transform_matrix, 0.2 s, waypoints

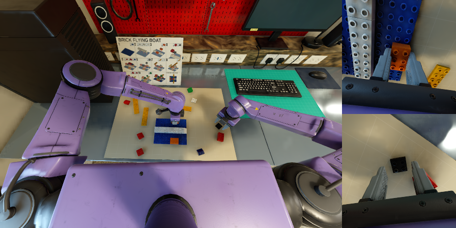R 360 -303 49, 0 0 -100, -78 -63 0, 47. L 398 -32 38, 1 0 -100, 100 -6 1, 30. Base. Head -1 63. Camera 112 -1 684, 45 -1 -89, -2 -100 0
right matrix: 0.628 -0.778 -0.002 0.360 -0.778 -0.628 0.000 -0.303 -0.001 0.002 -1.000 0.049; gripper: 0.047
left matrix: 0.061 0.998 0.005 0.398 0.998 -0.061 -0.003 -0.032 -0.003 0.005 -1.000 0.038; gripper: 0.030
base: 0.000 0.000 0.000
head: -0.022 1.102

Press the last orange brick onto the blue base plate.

right matrix: 0.628 -0.778 -0.002 0.361 -0.778 -0.628 0.000 -0.303 -0.002 0.001 -1.000 0.027
left matrix: 0.059 0.998 0.002 0.399 0.998 -0.059 -0.005 -0.032 -0.004 0.002 -1.000 0.038; gripper: 0.000
head: -0.022 1.100
